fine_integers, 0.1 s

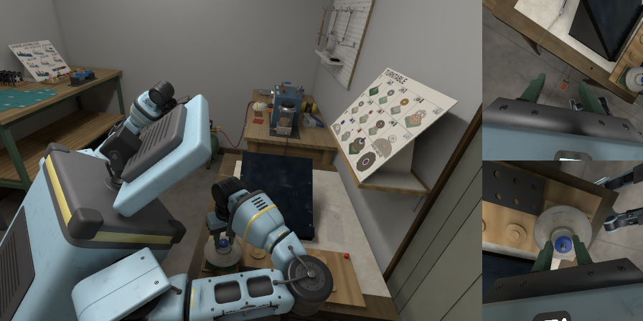R 391 -118 99, -1 0 -100, -96 26 0, 38. L 484 272 280, 38 -19 -91, -42 -91 1, 65. Base. Camera 26 -569 756, 58 64 -51, 77 -63 8
39105,-11799,9867,19036,-24909,-6,3783,48411,27202,28038,29016,-6423,6449,6470,0,0,0

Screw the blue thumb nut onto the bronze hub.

39106,-11799,9867,18927,-24992,-6,2183,48415,27203,28042,29015,-6424,6450,6470,-7,0,0
